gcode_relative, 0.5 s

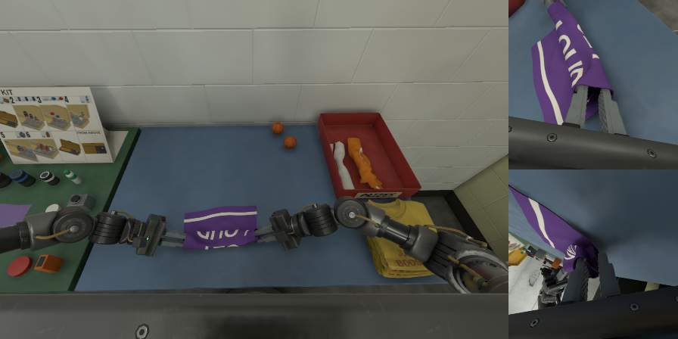R 340 -18 836, -2 81 -59, -69 -44 -58, 15. L 327 228 836, 2 -81 -59, -71 40 -58, 16. Base. Head 0 54. Camera 123 0 1509, 58 0 -81, 0 -100 0

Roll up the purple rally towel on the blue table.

T1 G91 G1 X0.1 Y-9.4 Z4.5 A-0.5 B-1.3 C1.1 S17.4
T2 G91 G1 X0.1 Y9.8 Z4.3 A0.8 B-1.2 C-1.0 S16.1
